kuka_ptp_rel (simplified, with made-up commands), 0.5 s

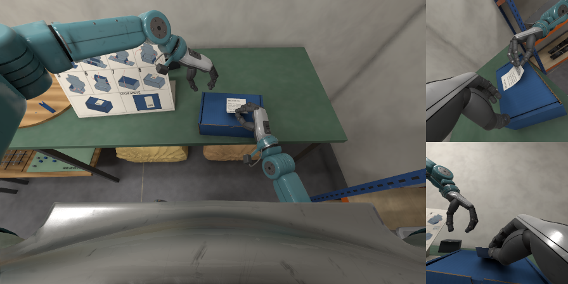R joints -10 8 -16 113 22 -2 16, 465 -91 924, 68 59 -44, 68 -26 69, 0, tips 15 39 123, 21 49 125, 4 54 125. L joints 92 24 -98 74 112 -47 -38, 551 37 961, 0 -3 -100, -22 97 -3, 37, tips 15 -21 124, 21 -73 125, 4 -73 125. Torso joints 332. Base. Head 0 63. Camera 123 0 1367, 45 0 -89, 0 -100 0

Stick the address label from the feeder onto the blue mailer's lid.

R: PTP_REL {A1 -0.56, A2 0.01, A3 -0.17, A4 -0.94, A5 0.28, A6 0.62, A7 0.27}
L: PTP_REL {A1 0.05, A2 0.13, A3 -0.03, A4 0.26, A5 -0.08, A6 0.06, A7 0.15}
L: GRIP(36.7)
